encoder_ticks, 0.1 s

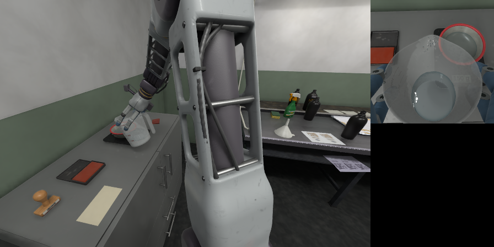R joints 28 14 109 45 44 4, 864 -158 177, 53 28 -80, 46 -89 0, 111, tips 18 -64 147, 18 62 146, -18 60 147, -18 -60 147. Torso joints 316. Base. Camera 299 120 466, 57 -67 -48, -76 -65 0
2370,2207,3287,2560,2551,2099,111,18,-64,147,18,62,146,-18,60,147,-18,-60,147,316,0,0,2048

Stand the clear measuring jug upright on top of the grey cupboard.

2376,2153,3408,2746,2521,1922,96,18,-38,149,18,19,145,-18,17,145,-18,-18,145,316,0,0,2048
